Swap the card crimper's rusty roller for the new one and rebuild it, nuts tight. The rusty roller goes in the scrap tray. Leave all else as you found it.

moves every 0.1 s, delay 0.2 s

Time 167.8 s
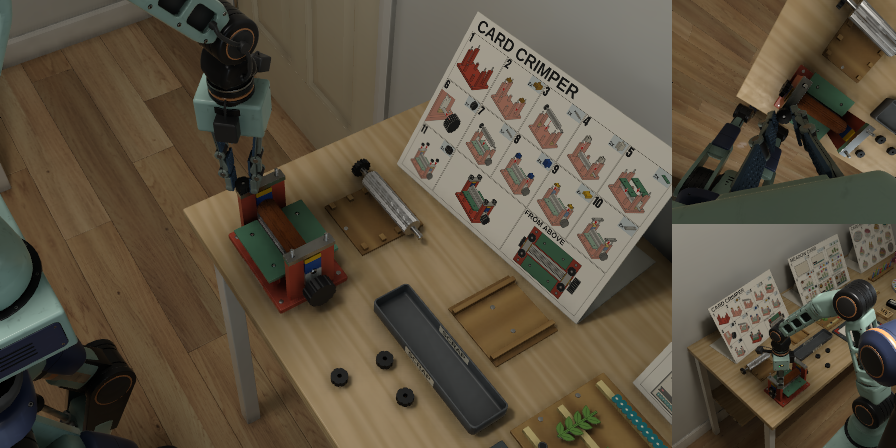C551 R460739460499600500600501496024e415605421

R500500500500442499500
R500500500500441499500
R500500500500443499500
R500500500500455499500
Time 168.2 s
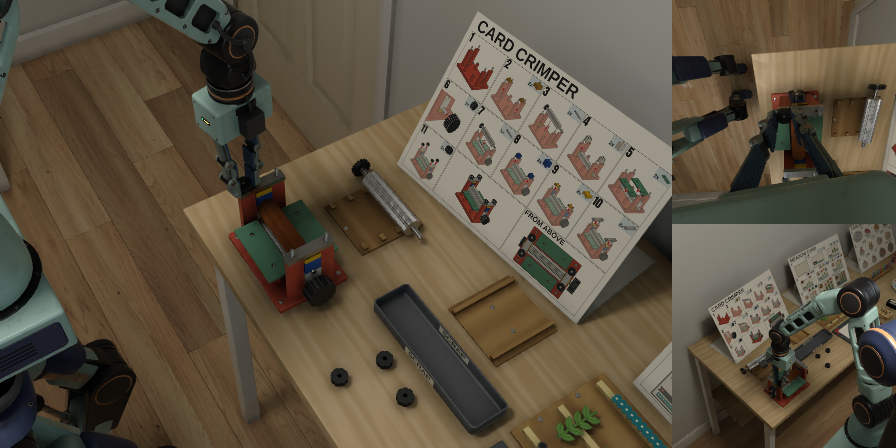C551 R460739461500600499565501576024e418605417

R500500500500478500500
hold
hold
R500500500501500500510
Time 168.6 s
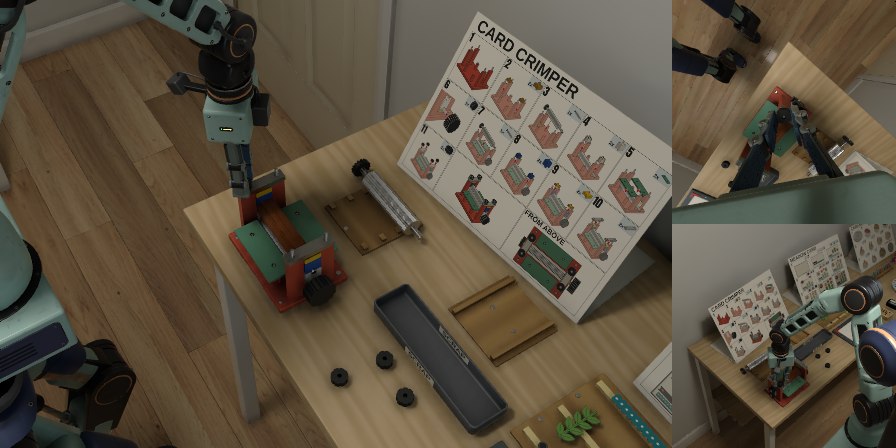C551 R460739461500600500508500600024e420606414

R500500500501500500509
hold
hold
R500500500500504500500
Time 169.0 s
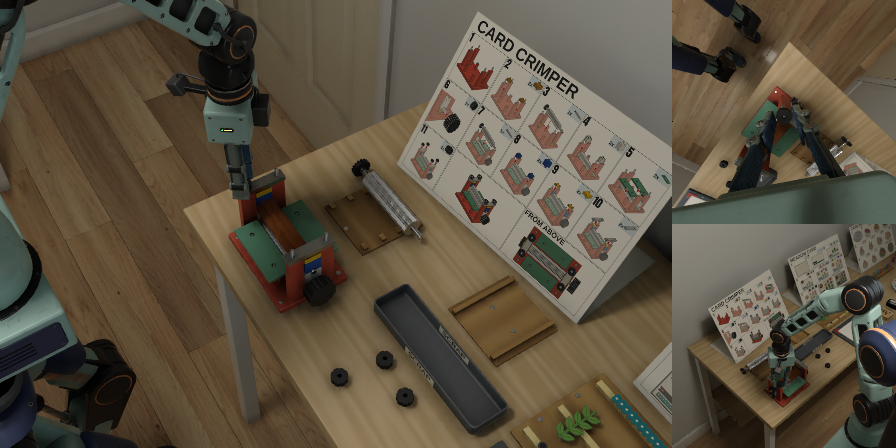C551 R460739460500600500508500600033e420606413

R500500500500525500500
R500500500500547500500
R500500500500557500500
R500500500500558500500
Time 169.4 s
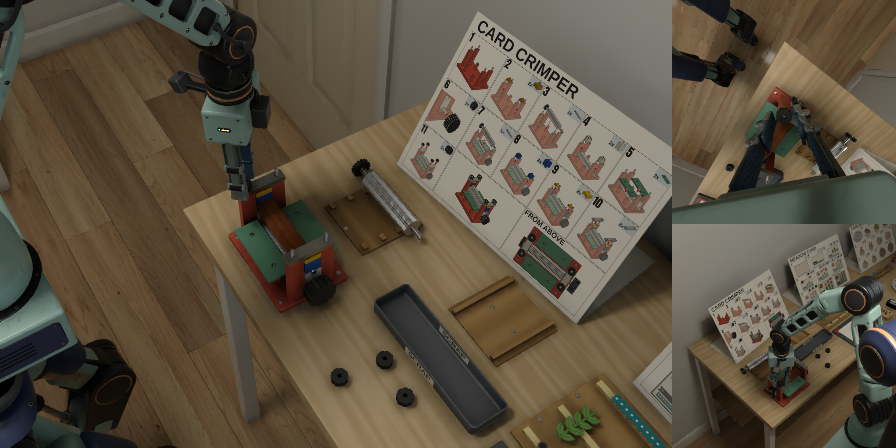C551 R460739461500600500524500597033e419606414

R500500500500559501500
R500500500501558501500
R500500500501559500500
R500499500500560500500
